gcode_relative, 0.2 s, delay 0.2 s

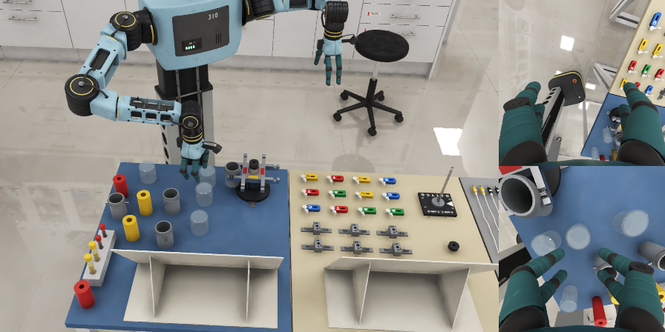R 405 -163 144, 1 1 -100, 71 -70 0, 46, tips 18 -32 130, 19 31 131, -19 31 131, -19 -31 131. L 302 390 305, 0 0 -100, 96 -26 0, 112, tips 19 66 131, 19 -66 131, -19 -66 131, -19 66 131. Base. Camera 1479 -557 1226, -64 35 -68, 46 89 2

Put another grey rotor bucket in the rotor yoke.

T1 G91 G1 X-0.4 Y-16.4 Z-18.0 A0.1 B0.2 C-2.2 S46.8
T2 G91 G1 X-0.1 Y-0.3 Z0.1
